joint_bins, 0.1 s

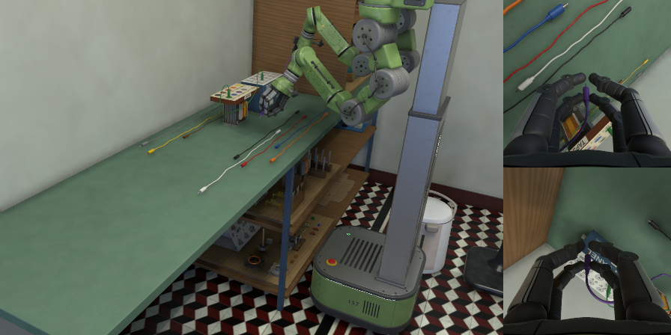R joints 4 -18 83 66 116 138 -8, 541 -282 214, 36 -23 -91, -51 77 -39, 3, tips 18 -9 146, 18 10 146, -18 11 147, -18 -11 147. L joints -20 -29 57 96 102 131 16, 470 191 122, 42 38 -83, 43 72 55, 3, tips 18 9 147, 18 -10 147, -18 -12 147, -18 11 147. Torso joints 682. Base. Camera -277 1800 742, 40 -80 -44, -89 -46 3

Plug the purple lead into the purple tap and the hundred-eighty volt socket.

131 136 128 121 128 134 132 6 128 128 128 128 128 128 128 128 128 128 128 128 127 127 122 139 135 120 143 6 128 128 128 128 128 128 128 128 128 128 128 128 128 128 128 128
